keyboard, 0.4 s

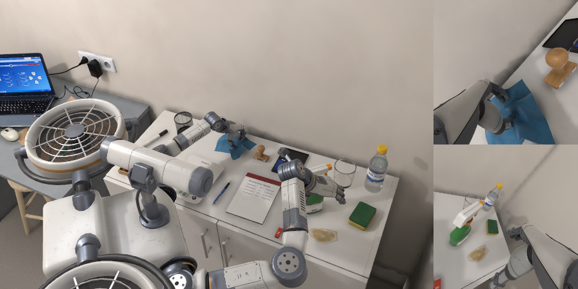R 214 1070 806, 0 100 0, 96 0 29, 96, tips 15 -12 123, 21 106 124, 4 106 125, -13 107 122, -28 104 102. L -40 1288 1312, 0 100 2, -69 1 -73, 36, tips 16 -23 123, 24 -75 125, 6 -74 125, -10 -41 59, -21 -40 53. Camera 1303, -7 70 71, 100 10 0

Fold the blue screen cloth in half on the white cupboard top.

L> r15 w1 thumb 0 2 1 middle 0 1 1 ring 0 1 4 little -1 1 4
